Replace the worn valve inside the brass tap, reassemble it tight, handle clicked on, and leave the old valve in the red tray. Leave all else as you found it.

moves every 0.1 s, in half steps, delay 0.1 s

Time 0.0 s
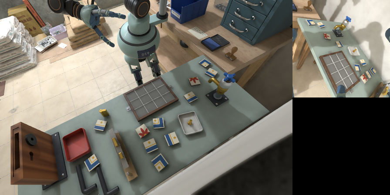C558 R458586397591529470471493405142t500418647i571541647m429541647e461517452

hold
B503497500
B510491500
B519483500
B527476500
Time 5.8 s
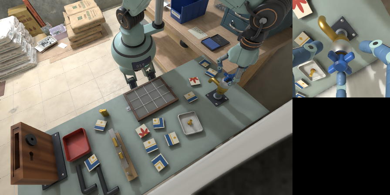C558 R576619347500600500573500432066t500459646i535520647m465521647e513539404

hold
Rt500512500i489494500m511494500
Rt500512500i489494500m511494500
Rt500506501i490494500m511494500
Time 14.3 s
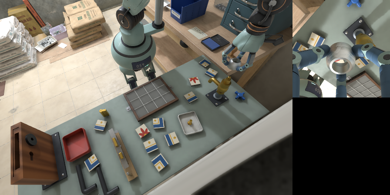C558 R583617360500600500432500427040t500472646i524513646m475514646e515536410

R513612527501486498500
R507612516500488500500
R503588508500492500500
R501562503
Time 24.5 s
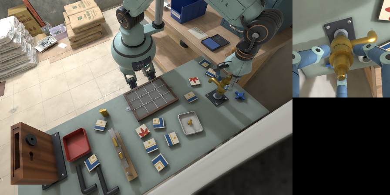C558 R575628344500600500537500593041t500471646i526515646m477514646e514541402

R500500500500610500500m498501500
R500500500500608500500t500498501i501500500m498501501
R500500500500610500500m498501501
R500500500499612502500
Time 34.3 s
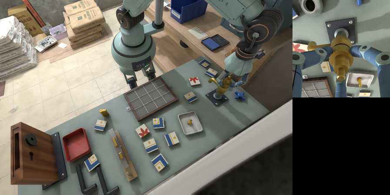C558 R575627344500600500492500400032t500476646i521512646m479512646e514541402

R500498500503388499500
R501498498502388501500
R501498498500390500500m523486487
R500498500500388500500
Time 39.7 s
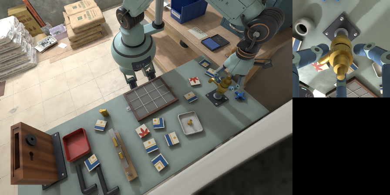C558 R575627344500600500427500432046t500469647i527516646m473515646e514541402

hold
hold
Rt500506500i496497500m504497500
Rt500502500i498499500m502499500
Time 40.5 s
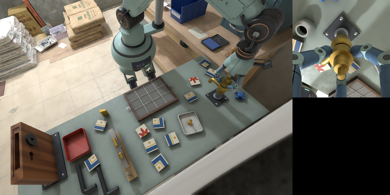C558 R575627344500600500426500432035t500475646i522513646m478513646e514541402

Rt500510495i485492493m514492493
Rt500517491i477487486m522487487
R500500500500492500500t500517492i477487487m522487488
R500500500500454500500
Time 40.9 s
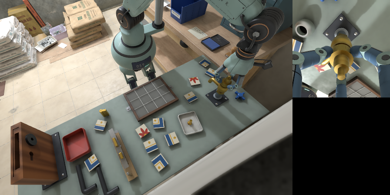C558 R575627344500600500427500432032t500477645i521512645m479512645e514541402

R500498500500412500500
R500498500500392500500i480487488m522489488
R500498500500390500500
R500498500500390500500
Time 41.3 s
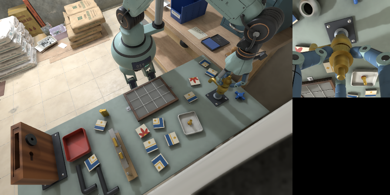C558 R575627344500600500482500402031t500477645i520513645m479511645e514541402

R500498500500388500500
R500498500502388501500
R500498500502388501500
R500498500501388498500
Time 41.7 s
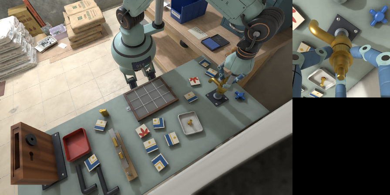C558 R575627344500600500561500421031t500476645i520513645m479511645e514541402

R500496500501388498500m523490489
R500496500500390500500
R501496498500390500500
R500496500500388500500
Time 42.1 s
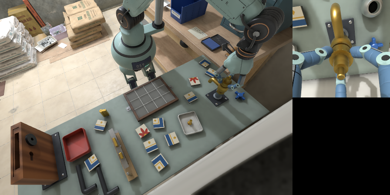C558 R575627344500600500600500491031t500476645i520512645m479511645e514541402

R500496500500388500500
R500496500500388500500
R500496500502388501500
R500496500502388501500
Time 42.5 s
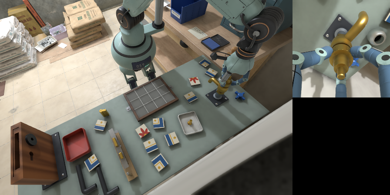C558 R575627344500600500574500568031t500476645i520512645m479511645e514541402

R500496500500388500500
R500496500501388498500
R500496500502388501500
R500496500500388500500
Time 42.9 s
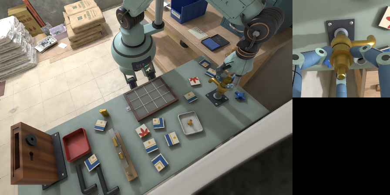C558 R575626344500600500499500600031t500477645i520512645m479512645e514541402

R500496500500396500500i480486488m523490488
R500498500500434500500
R500500500
hold
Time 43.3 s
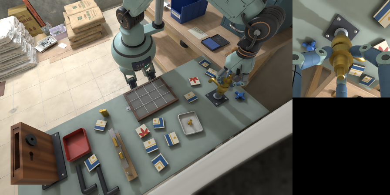C558 R575626344500600500442500582031t500476645i521511645m480512645e514541402

hold
R500484500500500500500
R500468500
R499458497500502500500i479488488m522489488
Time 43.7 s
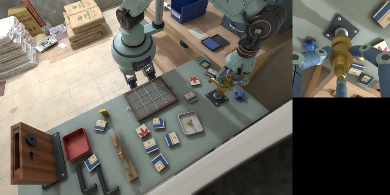C558 R575624344500600500442500582031t500476645i521511645m480512645e514541402

R495454491500508500500
R484468470502520501500
R473488449502534501500
R465520430500552500500
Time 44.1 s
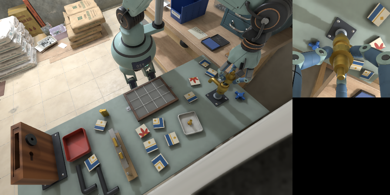C558 R573616340500600500452500587031t500477645i521512645m480512645e513540402

R463546425498566499500
R465574435500578500500
R472592450499580502500
R482602465497576501500
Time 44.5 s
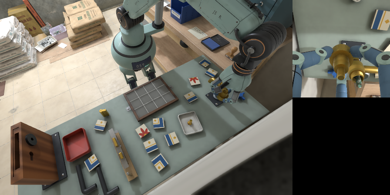C558 R565628325500600501501499600031t500477645i521512645m480512645e512547393

R490598481498564499500
R495582491500544500500
R499556497500524500500
R500526500498510499500
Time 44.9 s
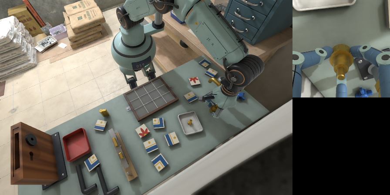C558 R563648321500600501542499591031t500477645i521512645m480512645e514557387

R499508502i478489488m522488488
hold
hold
R502512501
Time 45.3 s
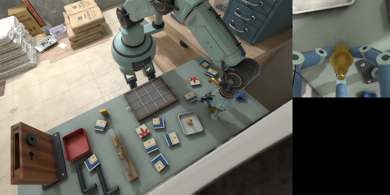C558 R563650321500600500543500590031t500477645i520512645m479512645e514557387

R502524501
R500526500
R500520500
R500512500
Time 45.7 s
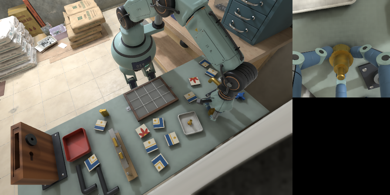C558 R563655321500600500543500590031t500477645i520513645m479512645e515559386

hold
hold
R500500500t500508497i489493495m512494495
R500498500t500501500i499500500m501500500
R500496500t500498500i502501500m498501500
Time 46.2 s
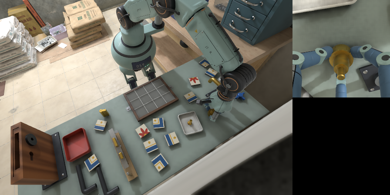C558 R563655321500600500543500590032t500476645i520513645m479512645e515559386

R500494500t500496500i503502500m497502500
R500476500
R500450500500498500500
R501420503500486500500t500498500i502501500m498501500
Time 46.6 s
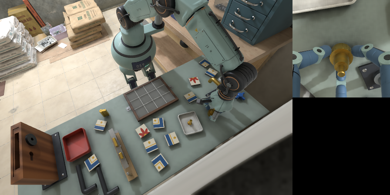C558 R563653321500600500543500590039t500473646i523514646m476513646e514558386

R504400506500470500500t500498500i502501500
R510392519502454501500t500498501i502501501m498501501
R517394533502440501500i502500501
R525408551500436500500m499501501
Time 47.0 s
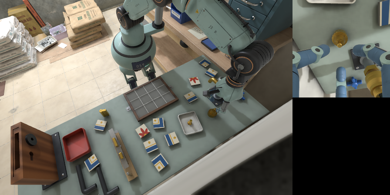C558 R564632323500600500523500597043t500470646i525515646m475514646e512550391

R535424565500436500500t500499500i501500500
R538454573500444500500
R536484572502456501500
R527508551502470501500
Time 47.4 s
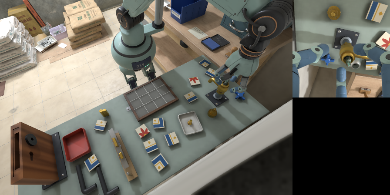C558 R571616336500600499477501597046t500469647i527515647m473515647e512541400

R515520527500484500500
R506518511500494500500
hold
hold
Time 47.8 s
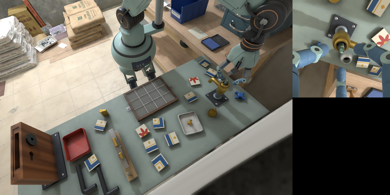C558 R575619344500600500463500593046t500469647i527515647m473515647e513539403

R499500497
hold
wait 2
R500502500
hold
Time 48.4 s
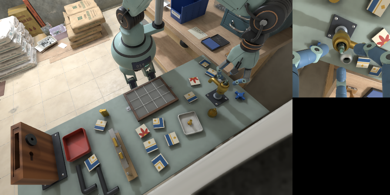C558 R575619344500600500463500593046t500469647i527516647m473515647e513540403

hold
hold
R500516500t500510500i491495500m505497500
R500530500
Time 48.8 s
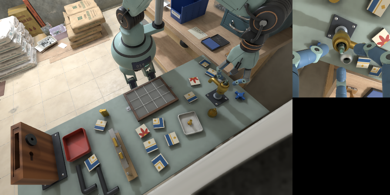C558 R575619344500600500463500593046t500469647i527515647m473515647e513540403

R500532500t500505500i496497500m505497500
R500526500t500503500i497498500m505497500
R500514500t500505498i494497497m507496497
Rt500502500i498499500m503498500
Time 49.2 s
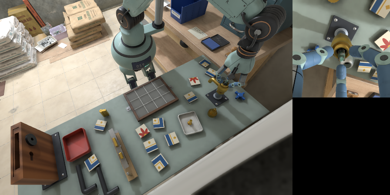C558 R575626344500600500463500593030t500478647i520511647m480512647e514541402

R500500500t500507497i491495496m509495496
Rt500498501i502501501m499501501
Rt500503501i498499501m503499501
Ri500500502m501500502
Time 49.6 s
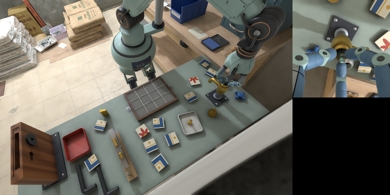C558 R575626344500600500463500593019t500482645i515509645m485509645e514541402

Rt500504501i498499501m503498501
Rt500505500i496498500m504497500
Rt500505500i496498500m505497500
Rt500506500i496498500m505497500
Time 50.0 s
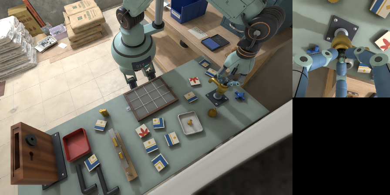C558 R575626344500600500463500593013t500486647i513508647m488507647e514541402

Rt500505500i496498500m505497500
Rt500503498i496497498m505497497
Rt500509495i488493493m512493492
Rt500515491i481489487m519489486
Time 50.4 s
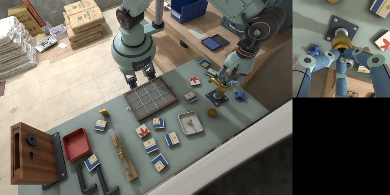C558 R575626344500600500463500593008t500488647i511506647m490506647e514541402

R500498500t500516490i480489486m520488485
R500480500m519489487
R498460499t500515491m519489487
R493450497500502500500
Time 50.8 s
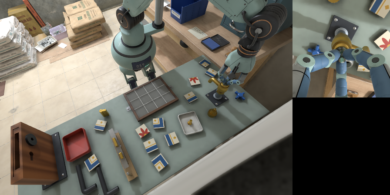C558 R575623344500600500463500593006t500490646i510506646m491505646e514541402

R481452495499506497500
R448460484494510493500
R415468475485516488500
R391476470476522480500
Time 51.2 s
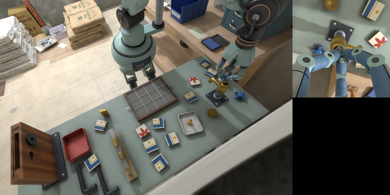C558 R567614341503600496468505595006t500490646i510506646m491505646e508535405

R381482470468526472500
R379488470462530470500
R377492469460532471500
R379496468462534476500
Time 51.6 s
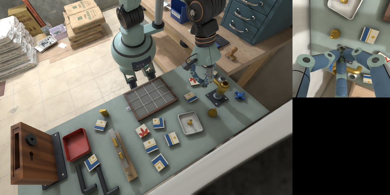C558 R542610333520593469492533594006t500490646i510506646m491505646e488520418

R380498466469534481500
R381500464482534486500
R379502463492536493500
R382504462500536496500
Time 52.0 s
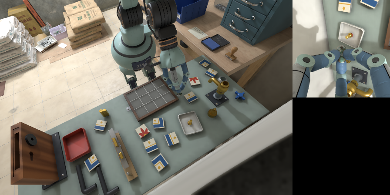C558 R513609325520582446524549584006t500490646i510506646m491505646e477515430

R382504462502538494500
R381504460502538494500
R382506460502538494500
R380510461502538494500
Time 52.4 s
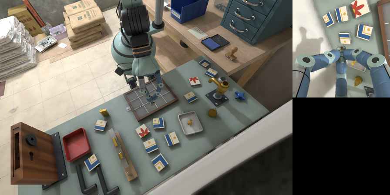C558 R490610318510582443545547576006t500490646i510506646m491505646e475515429

R380512461502538494500
R382512460504536495500
R381514460511536494500
R381518458524536492500
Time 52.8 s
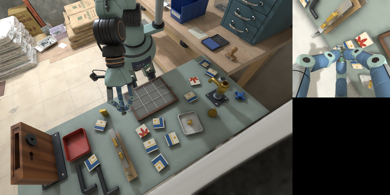C558 R464612310499583445566542562006t500490646i510506646m491505646e473517421

R382518456537534493500
R382522456544532492500
R384526457549532489500
R388534458547530489500
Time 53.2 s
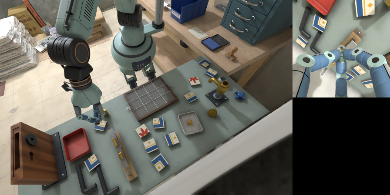C558 R438616301495596471583520552006t500490646i510506646m491505646e464526402

R392542462540526490500
R413552470527520491500
R437560480515516495500
R466558489507510498500
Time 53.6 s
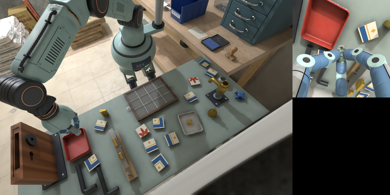C558 R417627295500600498592501539006t500490646i510506646m491505646e448550379

R489552496
R501532498
R502512501
hold
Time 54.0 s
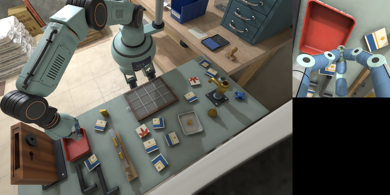C558 R414636294500600500593500536006t500490646i510506646m491505646e445559374

hold
R487510490
R473524481
R477548482500502500500
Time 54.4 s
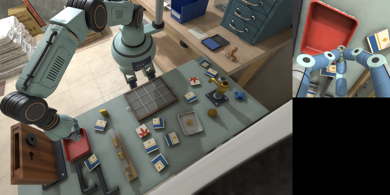C558 R412637293500600500593500536006t500490646i510506646m491505646e444560373

R488566491
R497558497
R500540500
R500520500
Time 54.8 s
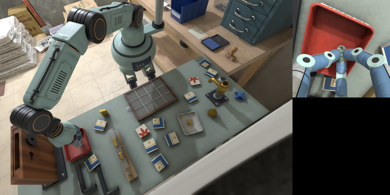C558 R409649291500600500593500536006t500490646i510506646m491505646e441568370

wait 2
Rt500511495i485492491m514491491
R500500500t500504498i495497497m505497497
Rt500499500i501500500m499501500
R500500500t500497500i503502500m498502500
Rt500495500i504502500m496502500
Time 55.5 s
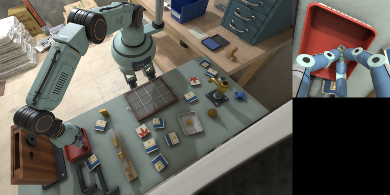C558 R409651291500600500593500536009t500488646i512506646m489506647e441569370

Rt500491500i507505500m492505500
Ri505503500m493504500
Rt500496500
Rt500499500m498501500
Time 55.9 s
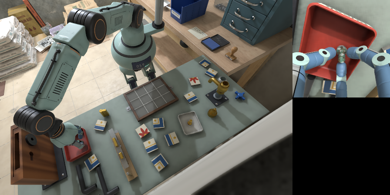C558 R409651291500600500593500536023t500480646i517510646m484510646e441569370

hold
R500494500
R500472500
R502448501500498500500
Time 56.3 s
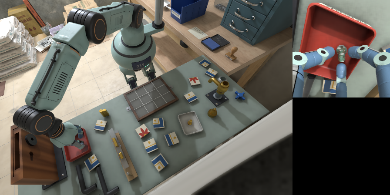C558 R409648291500600500593500536026t500479646i518510646m482511646e441568370

R510426502495496502500
R525414503490492505500
R550420509477488508500
R573430516463484511500
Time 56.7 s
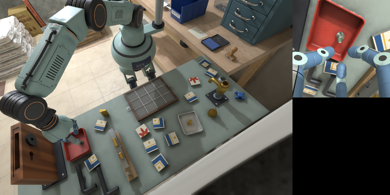C558 R415632291497600491591507541026t500479646i518510646m482511646e447553377

R594442522454482514500
R609452523447478516500
R615466526450476513500
R617474524458476509500
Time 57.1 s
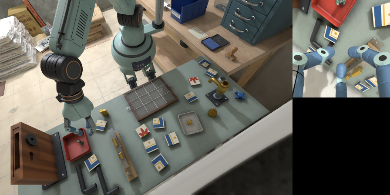C558 R434621294491590458583530546026t500479646i518510646m482511646e460532394

R616482522474476505500
R617486520490474503500
R620490517497472501500
R622494518499472502500
